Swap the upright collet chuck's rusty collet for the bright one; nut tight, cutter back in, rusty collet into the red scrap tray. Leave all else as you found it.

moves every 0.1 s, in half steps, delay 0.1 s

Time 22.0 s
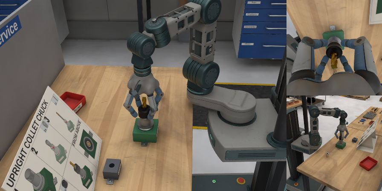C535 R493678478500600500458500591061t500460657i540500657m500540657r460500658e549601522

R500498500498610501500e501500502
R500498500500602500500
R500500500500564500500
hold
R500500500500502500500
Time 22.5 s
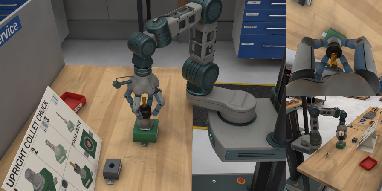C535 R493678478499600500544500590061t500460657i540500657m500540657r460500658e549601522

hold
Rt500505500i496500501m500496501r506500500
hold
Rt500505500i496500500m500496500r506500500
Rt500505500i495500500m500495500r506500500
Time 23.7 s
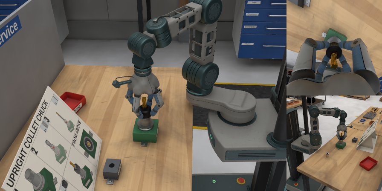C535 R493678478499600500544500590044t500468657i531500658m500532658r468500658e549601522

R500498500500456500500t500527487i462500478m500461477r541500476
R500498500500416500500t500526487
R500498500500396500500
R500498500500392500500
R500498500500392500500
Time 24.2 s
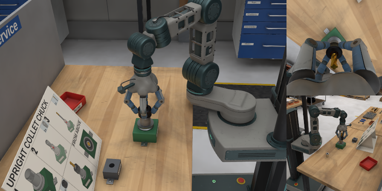C535 R493678478500600500494500600042t500469656i530500657m500531657r469500657e549601522

R500498500500394500500
R500498500500394500500
R500498500500392500500
R500498500501392502500
R500498500501392502500
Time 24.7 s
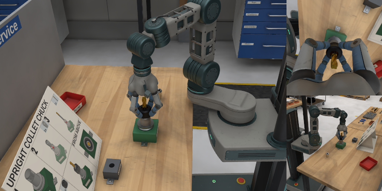C535 R493678478500600499413501549042t500469656i530500657m500531657r469500657e548601523

R500498500500392500500
R500498500500394500500
R500498500500394500500
R500498500501392502500
R500498500503392501500
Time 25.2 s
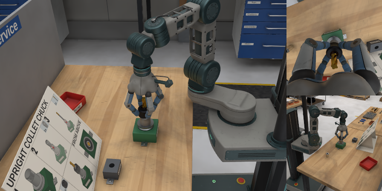C535 R493678478501600499412500453042t500469656i530500657m500531657r469500657e548601523

R500498500503394501500
R500498500500392500500
R500498500500392500500
R500498500501392502500
R500498500501394502500
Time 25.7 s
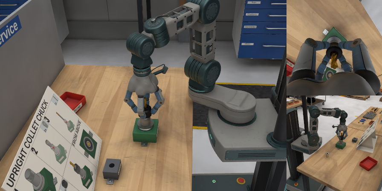C535 R493678478501600500492500400042t500469656i530500657m500531657r469500657e547601523

R500498500501394502500
R500498500501392502500
R500496500501392502500
R500496500500392500500
R500494500500392500500
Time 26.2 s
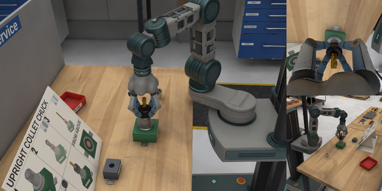C535 R493678478500600501580500439042t500469656i530500657m500531657r469500657e548601523

R500494500501392502500
R500492500501394502500t500525488i462499477m499461476r540499476
R500492500501400502500
R500492500498436501500
hold
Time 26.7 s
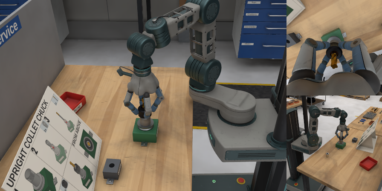C535 R493678478500600501595500532042t500469656i530500657m500531657r469500657e548601524

hold
hold
R500494500501504502500t500513495i479499491m499479491r522499491
R500494500501506502500t500501500i499500500m500501500r499500500
R500496500500510500500t500498500i502500500m500502500r498500500
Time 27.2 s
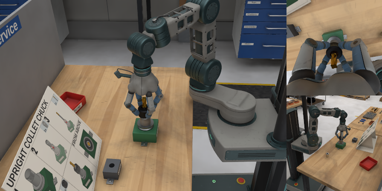C535 R493678478500600500591500541042t500469656i531500657m500531657r469500657e548601524

R500498500500514500500t500496500i504500500m500504500r496500500
R500500500500534500500t500493499i508500499m500507499r493500499
R500502500500558500500t500492500i508500499m500507499r492500499
R500502500499582498500t500495501i505500500r495500500
R503500501499600498500m500502500r498500500
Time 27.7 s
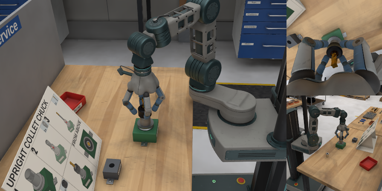C535 R493678478499600501599501515057t500462656i538500657m500538657r462500657e548601523

R503500501500608500500
R500500500500610500500e497502503
R499500498500608500500
R501500502499608498500
R500500500497608499500
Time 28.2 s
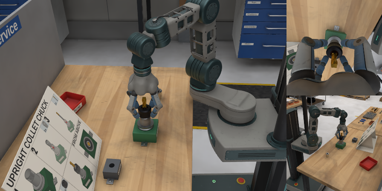C535 R493678478500600501568501427061t500460658i540500657m500540657r459500657e547601523

R500500500498610501500
R500500500500610500500
R500500500499608498500
R500500500499608498500
R501500502500608500500
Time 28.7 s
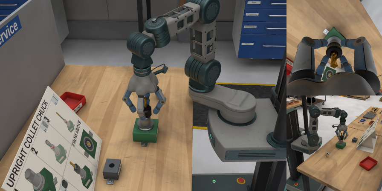C535 R493678477501600500473501404061t500460658i540500657m500540657r459500657e548601523

R500500500500608500500
R497500499498610501500
R498500501497610499500
R500500500497608499500e497502505
R500500500500608500500
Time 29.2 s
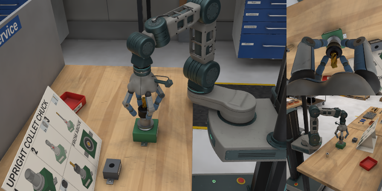C535 R493678478500600500404500472061t500460658i540500657m500540657r459500657e548601523

R501500502500608500500
R502500499497608499500
R500500500497610499500
R501498502500610500500
R500500500500608500500
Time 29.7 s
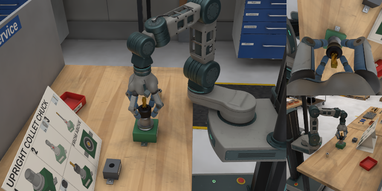C535 R493678478500600499426501567061t500460658i540500657m500540657r459500657e549601523

R500500500500608500500
R500500500500608500500
R500500500500608500500
R500500500498602501500e501500502
R500500500498564501500
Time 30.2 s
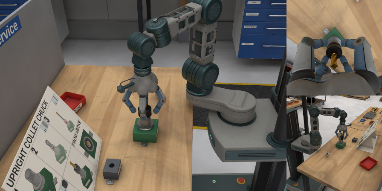C535 R493678478499600500518500598061t500460658i540500657m500540657r459500657e550601522

R500500500500522500500
hold
R500500500500500500500
hold
hold
